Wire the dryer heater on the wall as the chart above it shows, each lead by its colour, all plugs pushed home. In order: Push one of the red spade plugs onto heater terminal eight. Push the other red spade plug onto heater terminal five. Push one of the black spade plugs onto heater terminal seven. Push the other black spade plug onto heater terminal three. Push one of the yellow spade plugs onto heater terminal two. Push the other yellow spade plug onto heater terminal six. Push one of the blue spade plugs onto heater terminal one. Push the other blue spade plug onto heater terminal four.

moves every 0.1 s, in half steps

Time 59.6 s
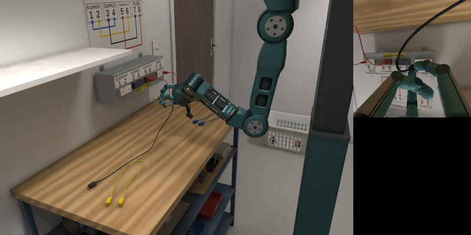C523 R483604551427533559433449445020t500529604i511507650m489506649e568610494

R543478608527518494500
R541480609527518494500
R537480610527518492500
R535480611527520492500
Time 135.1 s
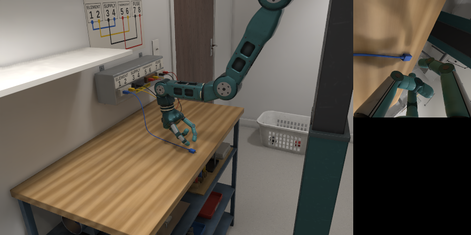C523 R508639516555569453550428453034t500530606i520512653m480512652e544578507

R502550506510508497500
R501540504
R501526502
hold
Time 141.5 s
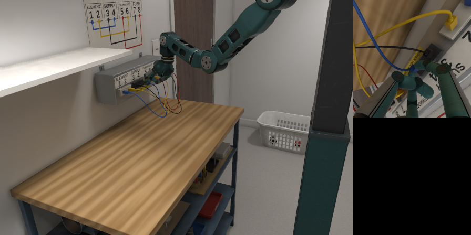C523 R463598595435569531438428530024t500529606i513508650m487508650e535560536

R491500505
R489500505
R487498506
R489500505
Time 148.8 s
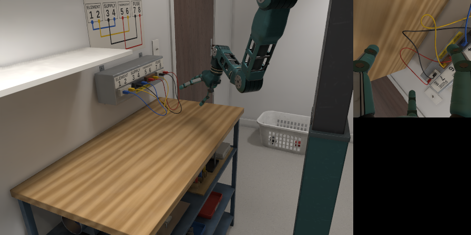C523 R517611602427559535447419526148t500417653i573542653m427542653e567579525

Rt500496499
Rt500499499
hold
hold
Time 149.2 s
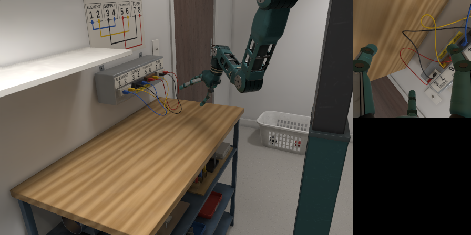C523 R517611602427559535447419526148t500416652i573542653m427542653e567579525

hold
hold
hold
hold
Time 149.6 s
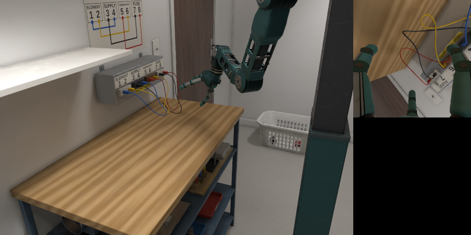C523 R517611602427559535447419526148t500416652i573542653m427542653e567579525

done
